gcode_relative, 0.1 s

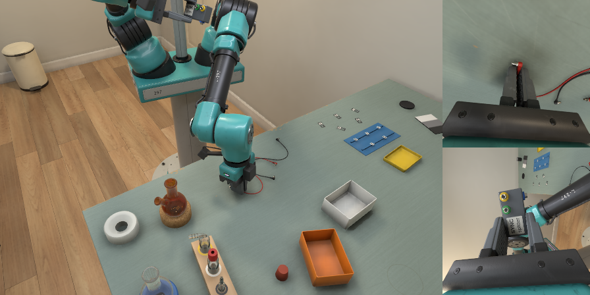R 610 -135 445, 17 91 -39, 23 -42 -88, 31. L 778 -74 14, 7 5 -100, -53 85 0, 5. Camera 1284 -323 659, -70 27 -66, 37 93 -1

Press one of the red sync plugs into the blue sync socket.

T1 G91 G1 X0.0 Y0.0 Z0.0 A0.0 B0.0 C0.0 S0.8
T2 G91 G1 X0.0 Y0.0 Z0.0 A0.0 B0.0 C0.0 S0.4
